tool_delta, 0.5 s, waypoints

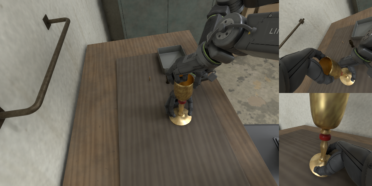R 93 548 383, 0 80 -59, -99 -9 -14, 48, tips 21 9 105, 20 66 105, 9 75 104, -8 35 50, -18 34 45. L 94 385 377, 1 100 -1, 89 -1 -46, 50, tips 11 -9 104, 19 -72 105, 4 -72 105, -8 -34 49, -18 -34 44. Camera 1316, -8 74 67, 99 10 0

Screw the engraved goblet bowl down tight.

R494498509501499501485t492506500i500500500m497493501r500501498l500501498 L501498501501500624484t504474495i499515499m500514498r500499499l500498499
